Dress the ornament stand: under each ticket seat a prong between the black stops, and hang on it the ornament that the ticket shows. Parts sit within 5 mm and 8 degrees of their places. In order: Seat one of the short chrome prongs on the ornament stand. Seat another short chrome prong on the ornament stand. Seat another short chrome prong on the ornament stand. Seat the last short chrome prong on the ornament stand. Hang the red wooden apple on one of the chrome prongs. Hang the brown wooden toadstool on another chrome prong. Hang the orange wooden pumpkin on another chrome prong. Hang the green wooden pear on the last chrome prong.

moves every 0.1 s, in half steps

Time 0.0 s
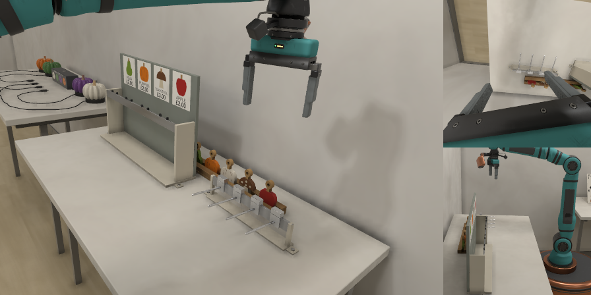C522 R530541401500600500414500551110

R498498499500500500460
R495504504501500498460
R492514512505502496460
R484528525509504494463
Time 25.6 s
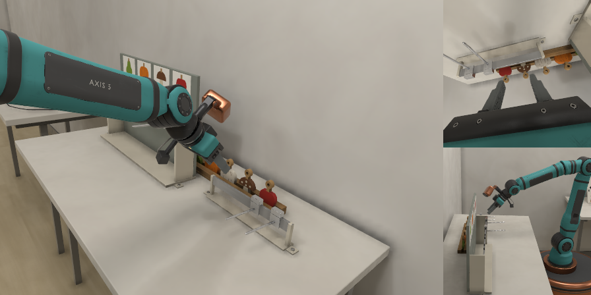C522 R509591439550575543435500576052

R597548441
R586542448
R573534457501500498500
R554526468
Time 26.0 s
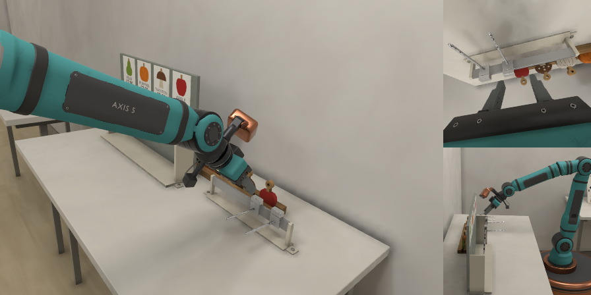C522 R524599430550575544435499576052

R536516478
R518508488
hold
R502498497
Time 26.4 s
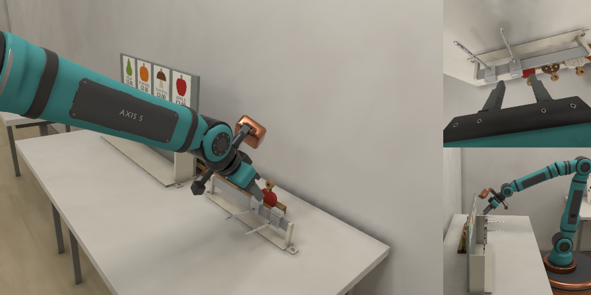C522 R527601428550575544435500576052

hold
hold
R498498499
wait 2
R503506502
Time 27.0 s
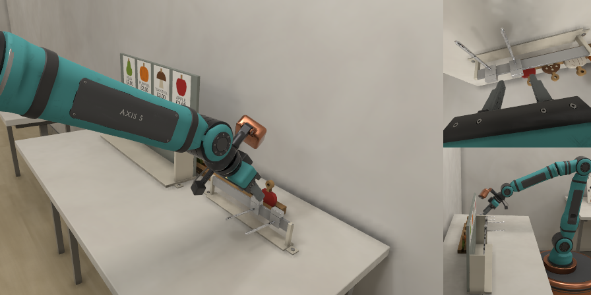C522 R528601428550575544435500576052

R507514507
R513524513
R515528514
R513526513
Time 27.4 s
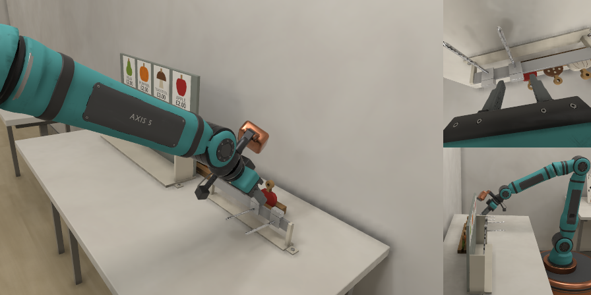C522 R530606430550575544435500576052

R511518509
R506510506
R502502501
hold
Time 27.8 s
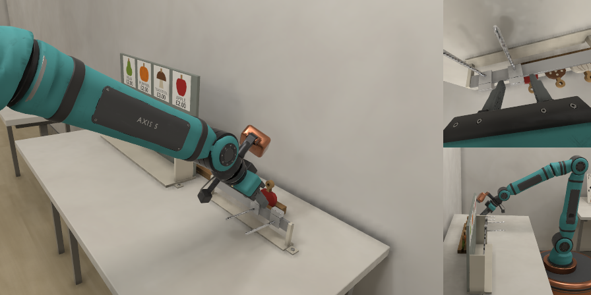C522 R531608431550575544435500576052

hold
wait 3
R497498501
hold
hold
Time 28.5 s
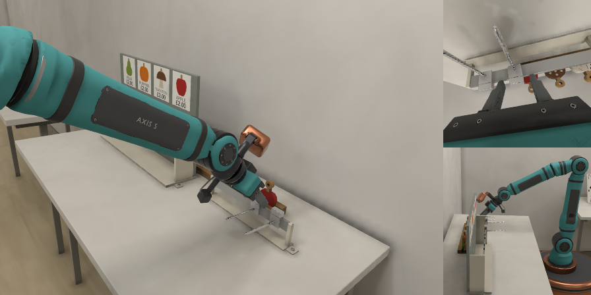C522 R531608431550575544435500576052

hold
R498496499500500500460
R498496499500500500460
R498498499500500500463
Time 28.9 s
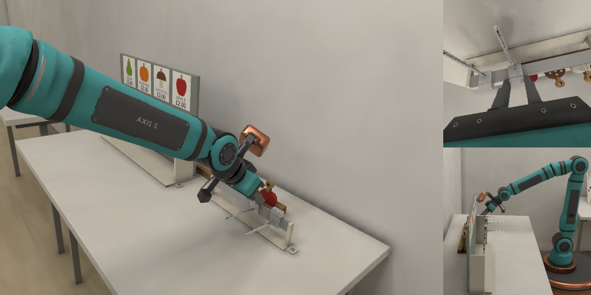C522 R531608431550575543435500576029

R498498499
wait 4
R498490499
R498478499
R498456499
R496438500
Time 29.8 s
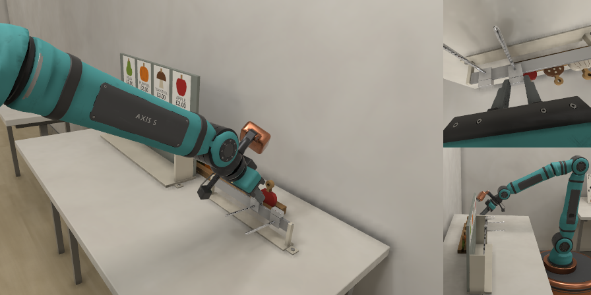C522 R531605431550575543435500576029

R486422507
R469412525
R450410544
R435416560
